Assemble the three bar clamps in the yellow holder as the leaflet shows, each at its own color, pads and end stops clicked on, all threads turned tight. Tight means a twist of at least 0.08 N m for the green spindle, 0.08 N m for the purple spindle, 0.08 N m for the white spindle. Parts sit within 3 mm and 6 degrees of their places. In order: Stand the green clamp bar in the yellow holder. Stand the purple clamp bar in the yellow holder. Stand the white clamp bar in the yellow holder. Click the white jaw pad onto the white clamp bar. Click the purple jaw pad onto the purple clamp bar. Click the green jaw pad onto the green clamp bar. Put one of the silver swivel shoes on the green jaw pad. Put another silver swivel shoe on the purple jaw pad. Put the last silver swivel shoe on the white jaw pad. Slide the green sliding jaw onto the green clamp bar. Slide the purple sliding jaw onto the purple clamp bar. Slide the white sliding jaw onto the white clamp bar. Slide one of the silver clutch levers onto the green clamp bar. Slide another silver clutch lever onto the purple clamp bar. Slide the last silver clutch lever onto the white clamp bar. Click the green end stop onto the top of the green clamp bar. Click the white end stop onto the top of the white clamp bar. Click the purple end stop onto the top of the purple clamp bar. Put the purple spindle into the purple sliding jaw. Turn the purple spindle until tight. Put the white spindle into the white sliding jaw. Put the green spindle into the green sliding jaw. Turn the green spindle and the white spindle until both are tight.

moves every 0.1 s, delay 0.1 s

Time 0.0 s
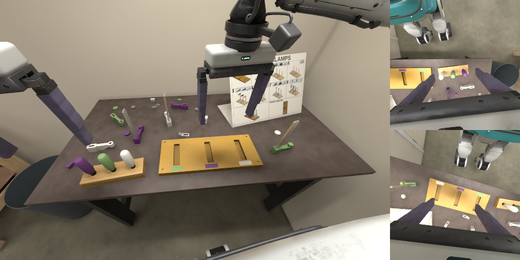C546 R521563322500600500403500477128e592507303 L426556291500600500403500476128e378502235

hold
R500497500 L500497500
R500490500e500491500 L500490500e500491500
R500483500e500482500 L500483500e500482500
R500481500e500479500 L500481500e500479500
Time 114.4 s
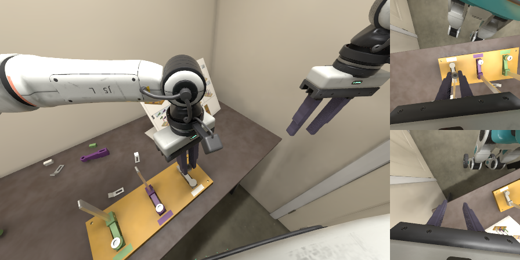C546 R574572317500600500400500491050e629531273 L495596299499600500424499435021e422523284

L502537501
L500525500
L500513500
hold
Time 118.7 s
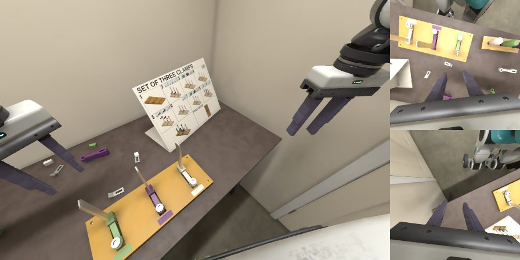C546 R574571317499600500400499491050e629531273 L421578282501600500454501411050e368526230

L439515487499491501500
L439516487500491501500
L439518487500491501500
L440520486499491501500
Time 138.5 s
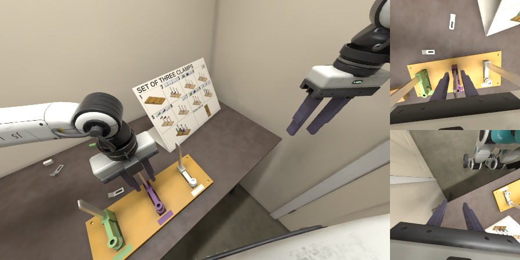C546 R574572317499600500400499491050e629531273 L461602293501600499577499564040e389533267

L492443494499504500500
L487451490500506500500
L481464486500508500500
L471479479500512501500
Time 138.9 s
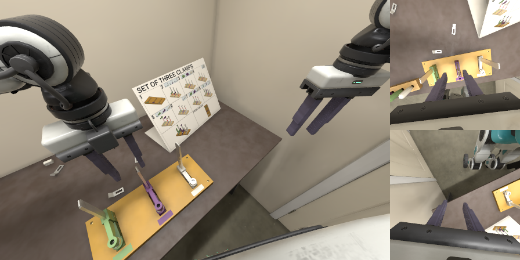C546 R574572317499600500400499491050e629531273 L457578290502600499580499560050e387522263

L462490473500516501500
L455497468499519500500
L451500465499521500500
L450504464499522501500
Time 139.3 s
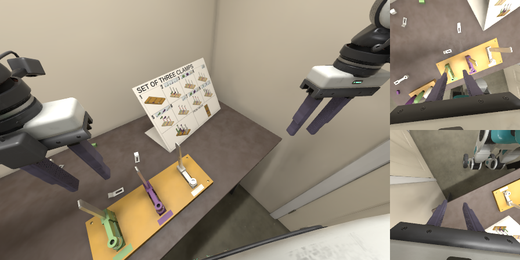C546 R574572317499600500400499491050e629531273 L441572278501600500592499539050e375523247

L450507463500522501500
L450510463500521501500
L450513464499521501500
L451517465499521501500
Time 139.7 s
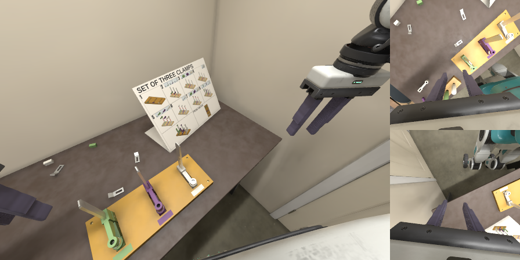C546 R574572317499600500400499491050e629531273 L420574262501600500600499507050e365532215

L451520465500521501500
Re500500501 L452523465500520501500e522515426
L453525467500519501500e528514436
L454527468500519501500e532505444
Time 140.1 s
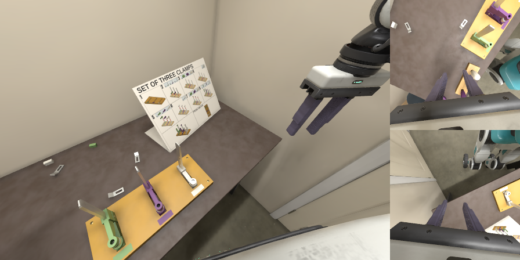C546 R574571317499600500400499491050e629531273 L398583246501600500597499476050e371538180

L455529467499519501500e533498450
L456532468500519501500e531499462
Re500502501 L457534470500518501500e526501471
Re500501501 L462534473500516501500e519501481
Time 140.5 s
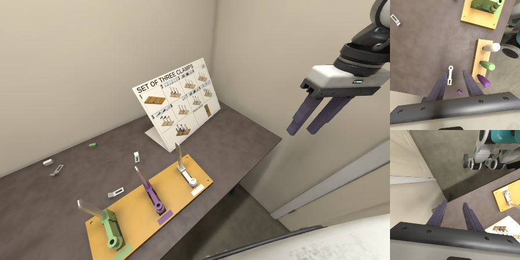C546 R574571317499600500400499491050e629531273 L381594234501600500588499452050e386539158

L468532478500513501500e513499488
L479527485500508501500e508501493
L489520492500504501500
L495510498
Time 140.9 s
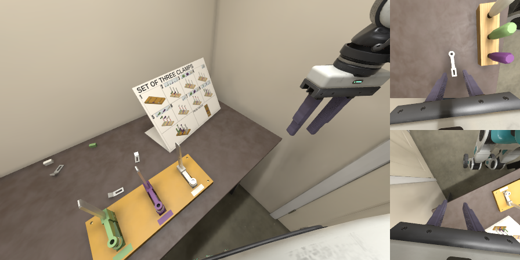C546 R574572317499600500400499492050e629532273 L366609222502600500574499433050e392540152

L498503500
L500500500500500501500
L500500500
hold
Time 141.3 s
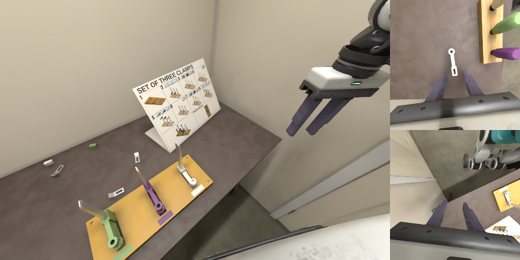C546 R574572317500600500400499491050e629532273 L365612221501600500573500432050e392541152

hold
hold
L499507500
L498514500499501500500
L498519500
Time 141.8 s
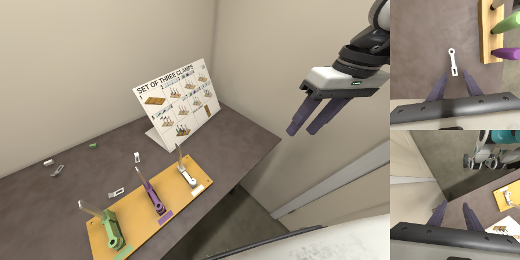C546 R574572317499600500400499491050e629532273 L364614221500600500573500432050e392540152

L500521500e498504502
L500517500
L500511500
L500506500
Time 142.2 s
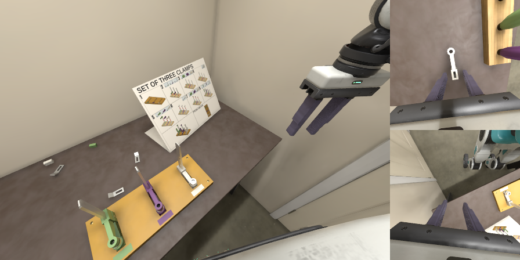C546 R574572317500600500400500491050e629532273 L364621222500600499573499431050e391541153

hold
hold
L500500500500500500460
L500500500500500500460
L500500500500500500460
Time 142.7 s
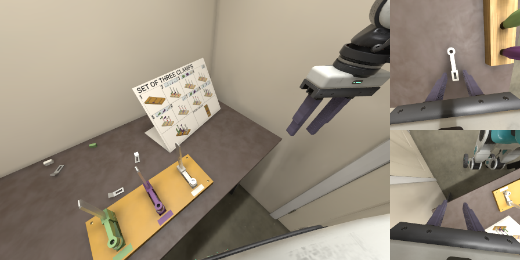C546 R574572317499600500400499491050e629532273 L364623221500600499573499431050e391541153

L500500500500500500460
L500500500500500500476
hold
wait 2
L501489500
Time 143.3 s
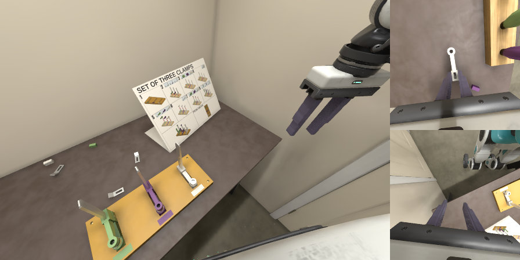C546 R574572317500600500400500491050e629532273 L364623221500600499573499431020e391541153

L503477502500501500500
L509465507500504500500e501499498
L517457512500507500500e498501501
L526455519500510500500e491500508
